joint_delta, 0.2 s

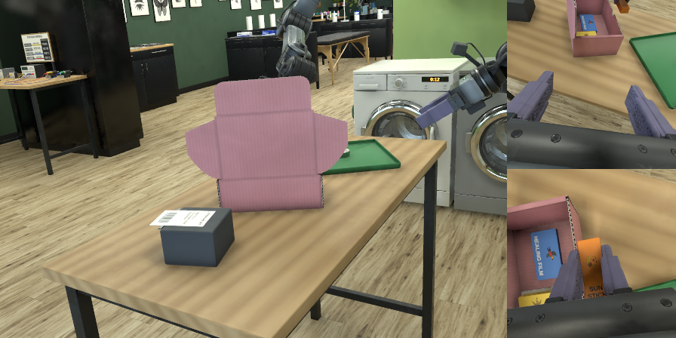R joints 6 33 -34 93 -9 -83 -74, 449 -341 122, 23 -44 -87, -89 -46 0, 27. L joints 43 49 -83 96 -20 11 -143, 440 76 207, 19 -82 -54, -98 -20 -4, 94. Torso joints 645. Base. Camera 1542 353 460, -79 -53 -30, -53 84 -9

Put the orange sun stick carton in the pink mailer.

R592450491391481519481490 L500500500500499501500500
